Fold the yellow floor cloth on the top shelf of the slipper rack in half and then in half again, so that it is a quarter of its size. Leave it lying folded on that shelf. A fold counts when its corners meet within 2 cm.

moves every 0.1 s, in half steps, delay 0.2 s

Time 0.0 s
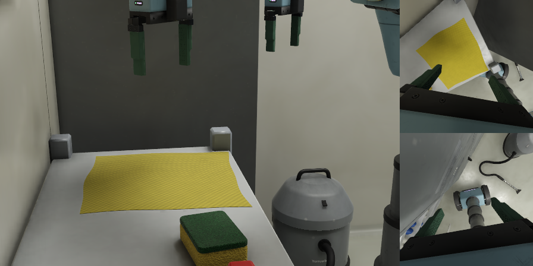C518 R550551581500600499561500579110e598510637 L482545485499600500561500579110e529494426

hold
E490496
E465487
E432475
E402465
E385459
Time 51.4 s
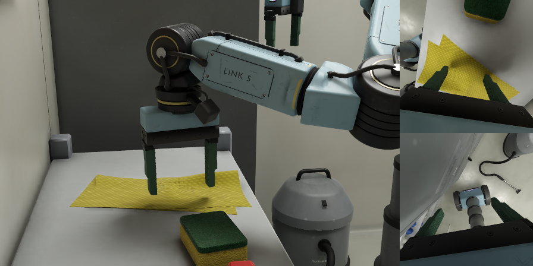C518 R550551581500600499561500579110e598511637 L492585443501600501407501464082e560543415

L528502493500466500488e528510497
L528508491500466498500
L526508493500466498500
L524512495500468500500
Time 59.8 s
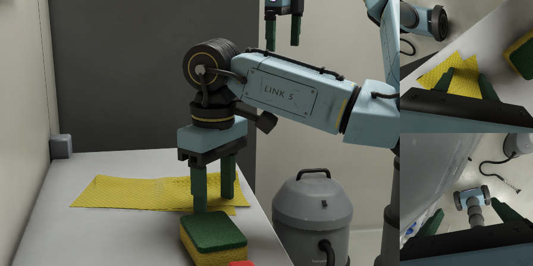C518 R550551581500600499561500579110e598511637 L503590440501600501436501423056e572550416

L520482495500502500500
L536484489500502502480
L547494484
L549504482
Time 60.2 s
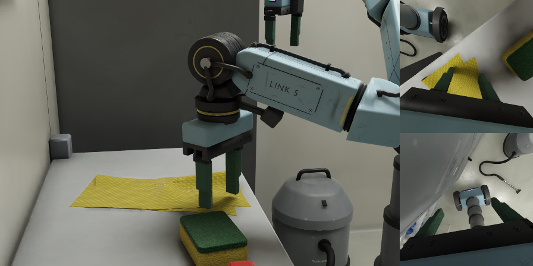C518 R550551581500600499561500579110e598511637 L508587439500600501436501423052e577550416

L534508489
L516508495
hold
hold
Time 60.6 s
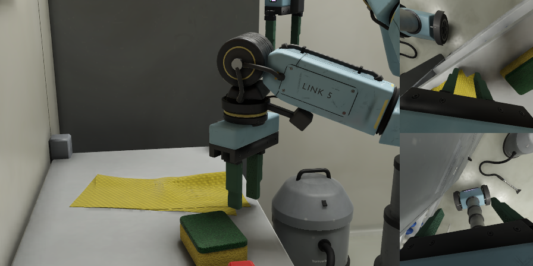C518 R550551581500600499561500579110e598511637 L515588436500600501436501423036e584551416

hold
L496504500
L490508498
L490510498
L496510500
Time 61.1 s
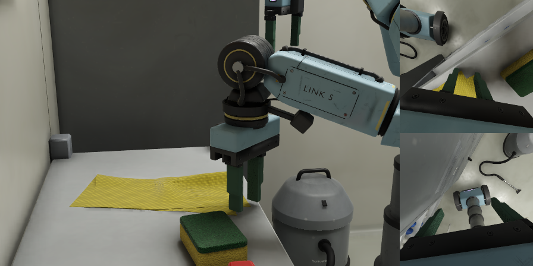C518 R550551581500600499561500579110e598511637 L514589436500600501436501423036e585552416

L500510500
hold
hold
hold
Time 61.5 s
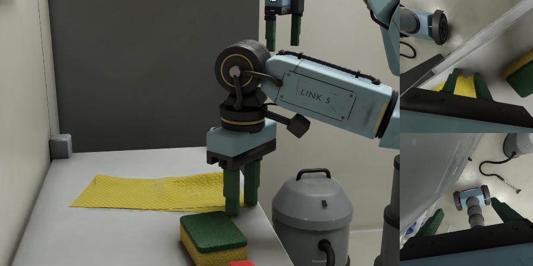C518 R550551581500600499561500579110e598511637 L514590436499600501436500423036e584552417

hold
hold
L500506500498500500500
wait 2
L500506500500500500492
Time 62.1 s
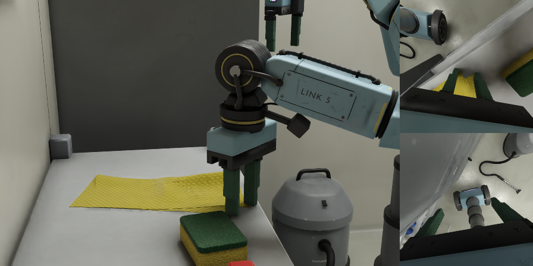C518 R550551581500600499561500579110e598511637 L514590436499600500436499423036e584552417

hold
hold
hold
hold
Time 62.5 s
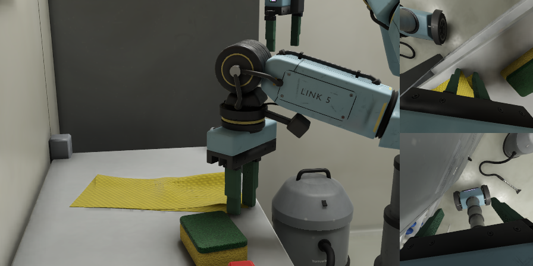C518 R550551581500600499561500579110e598511637 L513590436499600500436499424028e584552417

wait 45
L502506498500500498492
hold
hold
L500506500500498500497
hold
hold
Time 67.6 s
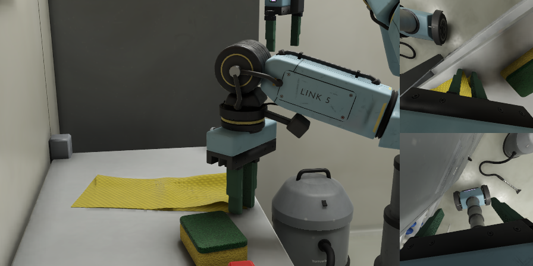C518 R550551581500600499561500579110e598511637 L514590436499600500436500424018e584552417

L502506500500500500495
hold
hold
hold
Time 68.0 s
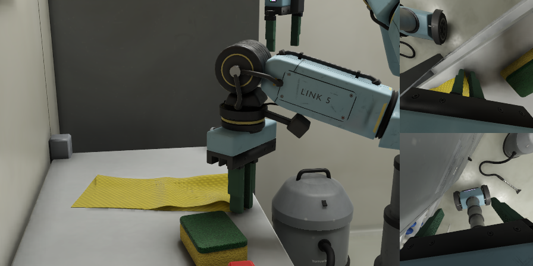C518 R550551581500600499561500579110e598511637 L513590436499600500436499423013e585552417

L502506500500500498495
hold
L500506498500500498497
hold
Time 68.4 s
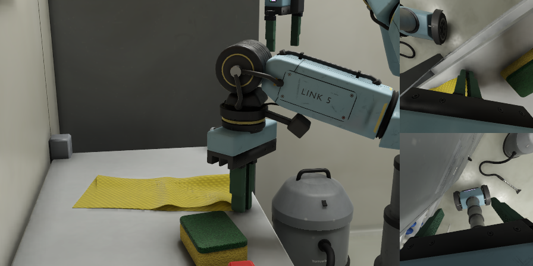C518 R550551581500600499561500579110e598511637 L514590436499600500436499423006e585552417

L502506500500500500507
hold
hold
hold
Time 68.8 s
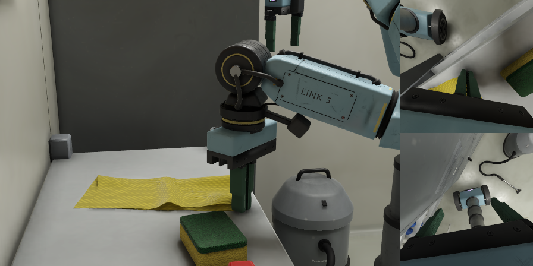C518 R550551581500600499561500579110e598511637 L514590436499600500436499423004e585552417

hold
L500498498
L500490500500500498508
L490474504500510498500
L476460509500526498525
L459460515498534498500
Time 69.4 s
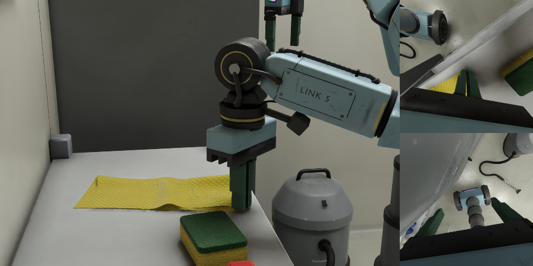C518 R550551581500600499561500579110e598511637 L513587436500600500434500425012e583551416

L447468516500536498500
L460480513500526500500
hold
hold
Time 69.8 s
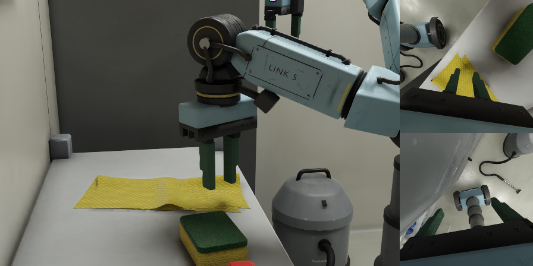C518 R550551581500600499561500579110e598511637 L504580439501600500418500443030e571546414

L500500500
L498500500500500500507
L496500498500506500500
L492500496500516500514e496488496
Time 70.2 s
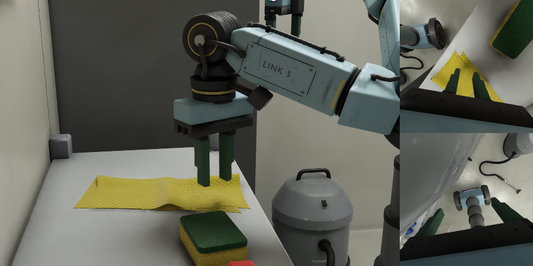C518 R550551581500600499561500579110e598511637 L503580439500600499418500443034e570546414

L488502496500524500500e492484494
L484502495500530500510e490486494
L482502493500534500500e488488496
L480504493500534502511e490486496
